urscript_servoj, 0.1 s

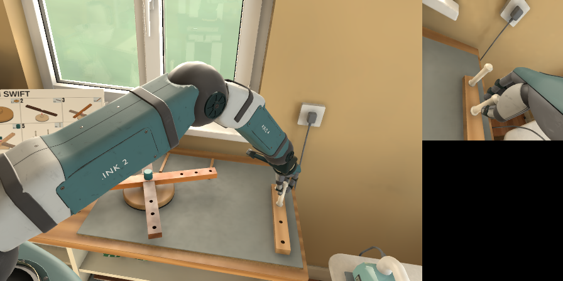R joints 24 66 68 9 0, 725 -277 96, 0 0 -100, 91 -41 0, 11, tips 15 33 125, 24 58 126, 6 59 126. Torso joints 697. Base. Camera -17 -309 706, 79 30 -54, 40 -91 7
servoj([0.4161, 1.1537, 1.1875, 0.1508, 0.0012])
rq_move(227)
set_thumb([0.015, 0.033, 0.125])
set_index([0.024, 0.058, 0.126])
set_middle([0.006, 0.059, 0.126])
set_torso([0.697])
set_base([0.000, 0.000, 0.0000])

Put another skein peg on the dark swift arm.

rq_move(255)
set_thumb([0.015, 0.035, 0.124])
set_index([0.023, 0.056, 0.125])
set_middle([0.006, 0.058, 0.125])
set_base([0.000, 0.000, 0.0001])
